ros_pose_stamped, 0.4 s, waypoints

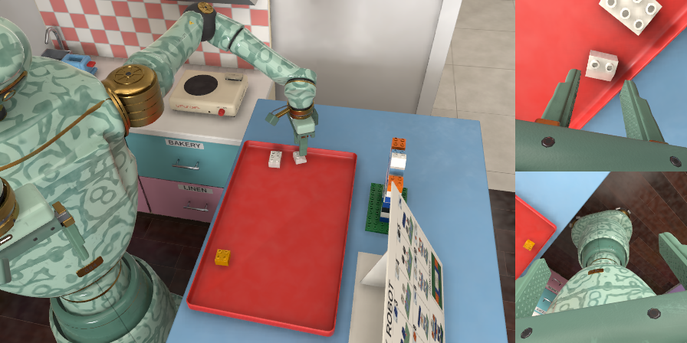R 404 -78 473, 0 0 -100, 0 -100 0, 110. L 165 630 60, 1 0 -100, -87 49 0, 41. Base. Camera 828 -48 964, -54 42 -73, 66 75 -6
right_pose: {position: {x: 0.4042, y: -0.0778, z: 0.4730}, orientation: {x: 1.000, y: 0.000, z: 0.000, w: 0.000}}
right_gripper: {position: 0.1100}
left_pose: {position: {x: 0.1654, y: 0.6301, z: 0.0597}, orientation: {x: -0.506, y: 0.862, z: 0.000, w: 0.003}}
left_gripper: {position: 0.0413}
base: {forward: 0.0000, left: 0.0000, turn_left: 0.000}

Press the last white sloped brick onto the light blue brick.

right_pose: {position: {x: 0.4039, y: -0.0779, z: 0.4733}, orientation: {x: 1.000, y: 0.000, z: 0.000, w: 0.000}}
left_pose: {position: {x: 0.1633, y: 0.6237, z: 0.0540}, orientation: {x: -0.507, y: 0.862, z: 0.000, w: 0.003}}
left_gripper: {position: 0.0123}
base: {forward: 0.0000, left: -0.0001, turn_left: 0.000}
